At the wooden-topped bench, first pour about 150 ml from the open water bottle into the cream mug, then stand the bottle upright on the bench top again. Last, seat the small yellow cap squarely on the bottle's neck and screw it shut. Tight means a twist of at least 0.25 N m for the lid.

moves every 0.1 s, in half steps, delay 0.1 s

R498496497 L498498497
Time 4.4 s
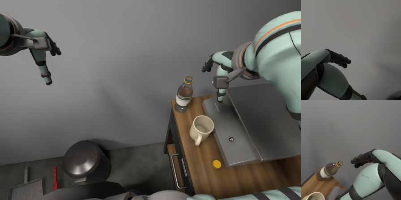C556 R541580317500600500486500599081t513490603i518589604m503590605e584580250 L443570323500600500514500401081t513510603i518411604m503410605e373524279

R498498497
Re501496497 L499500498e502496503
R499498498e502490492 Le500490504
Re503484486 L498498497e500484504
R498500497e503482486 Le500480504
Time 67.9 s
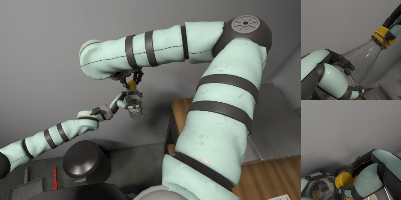C556 R485609341499600499567501575023t511520604i517556605m503555605e541546309 L490633339600500492492499400036t513482604i517432605m504434605e388624275

R497496495499524498500e440400491
R499492498500518500500e457428489
Re485476495
hold
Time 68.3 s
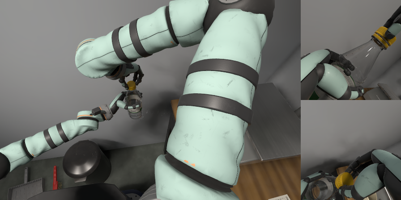C556 R485608341499600499574501567023t511520604i517556605m503555605e533532307 L490632339600500491491500400035t512481603i518433605m504436605e388624275

Rt514534485
hold
hold
Lt501486497i500506500m500505499
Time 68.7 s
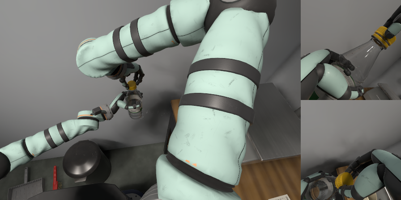C556 R486609341499600499574501567023t511520604i517556605m503555605e533532307 L490633339600500491491499400034t512481603i518433605m504436605e388623276

Lt500501500i500501500m500500501
Li500499500m500499500
Lt500501500i500499500m500497500
Rt507533486m501493497 Lt500501500i500499500m500496500
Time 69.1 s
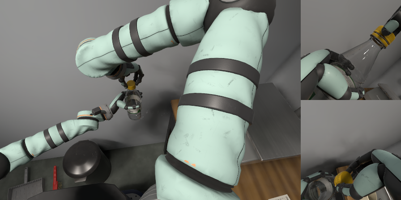C556 R485608341499600499574501567022t519520604i517556605m503553605e533532307 L490633339600500492492500400040t512485604i518430605m504435605e388623275

Rt502532487 Li500499500m500497500
Rt499531487 Lt500509500i500493500m500492500
Lt500517500i500486500m500487500
Rt497531487i501477490 Lt501521500i500483499m500483500
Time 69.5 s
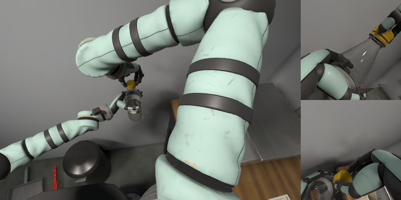C556 R486609341499600499574501567021t523521604i516557605m503552604e533532307 L490633339600500492492500400052t512491604i518424605m504429605e388624275

R498496497502500499500 Lt501517499i500486497m500484500
Rt495531488 Lt500509499i500489496
Li500495497
R499494498 Li500496497
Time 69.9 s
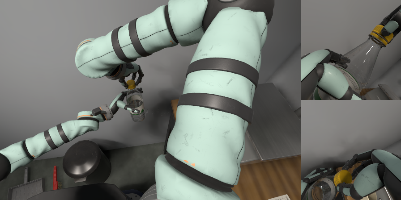C556 R485609341500600499574501567021t513521604i526555605m503554605e532532307 L490633339600500493493500400081t513511603i518407603m503411605e388624275

Rt507531487m501491496 Li500498498
Li500499499
Rt510530487i490478490m501490496
Li500499499
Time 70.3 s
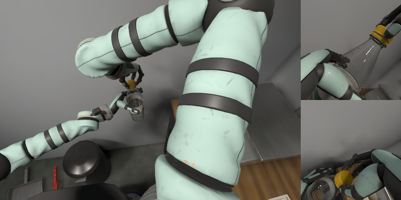C556 R485609341500600499574501567020t511522604i527554604m504555605e532532307 L490633339600500493493500400081t512511603i518408603m503411605e388624275

Li500499499
Rt509531487i491476489 Li500499499
L484496498i501499499
L462496500
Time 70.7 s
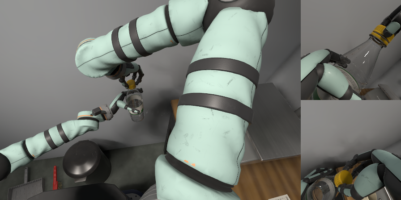C556 R485608341500600499574501567022t515521604i523556605m503554605e532532307 L490633339600500492492500400081t512511603i517410604m503411605e388624275

L439494501i501498499
Ri496475489m500493498 L423492502i500499499
R505496497501498502500 L418490502
R519496500t499532487m501495498 L426488503
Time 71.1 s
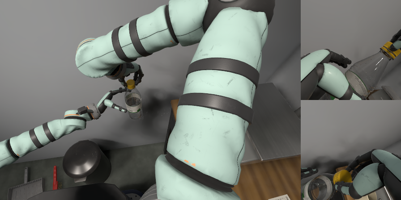C556 R486609341499600500574501567020t523521604i516557605m503551605e533532307 L474632341600500493493500400081t512511603i518413605m504411605e373621275

R538496504503496501500t496531488i501476491 L439488501i500498499
R553496509503494501500t493530488 L452490500
R568496509503492501500 L468492499i500497499
R579498511503492501500t493530487i499474489 L486494500
